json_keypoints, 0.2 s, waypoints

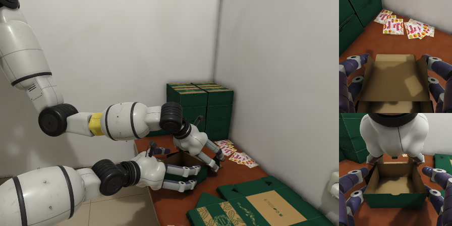R 762 340 74, 56 77 -31, 81 -59 0, 149, tips 29 -87 235, 29 87 234, -29 88 234, -29 -88 234. L 863 477 52, 39 52 -76, 80 -60 0, 140, tips 29 84 235, 29 -82 235, -29 -81 235, -29 82 234. Camera 853 -426 594, -16 92 -34, 98 18 2
{"right": {"points": [694.4, 248.0, 111.2, 693.8, 390.0, 74.3, 829.8, 290.3, 73.9], "thumb": [29.5, -87.0, 234.8], "index": [29.5, 87.3, 234.5], "middle": [-29.5, 88.0, 234.4], "ring": [-29.5, -87.8, 234.3]}, "left": {"points": [816.0, 414.6, 142.7, 927.2, 429.2, 51.9, 798.7, 524.8, 51.3], "thumb": [29.5, 84.2, 234.8], "index": [29.5, -81.6, 234.5], "middle": [-29.5, -81.5, 234.7], "ring": [-29.5, 82.2, 234.5]}}

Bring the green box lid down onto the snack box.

{"right": {"points": [694.1, 248.2, 111.1, 693.4, 390.2, 74.2, 829.6, 290.5, 73.8], "thumb": [29.5, -87.1, 234.8], "index": [29.5, 87.3, 234.2], "middle": [-29.5, 73.1, 235.4], "ring": [-29.5, -74.8, 235.3]}, "left": {"points": [821.2, 422.2, 140.1, 934.7, 439.5, 52.1, 805.1, 535.8, 52.1], "thumb": [29.5, 83.8, 234.8], "index": [29.5, -83.4, 234.6], "middle": [-29.5, -83.4, 234.3], "ring": [-29.5, 83.2, 234.5]}}
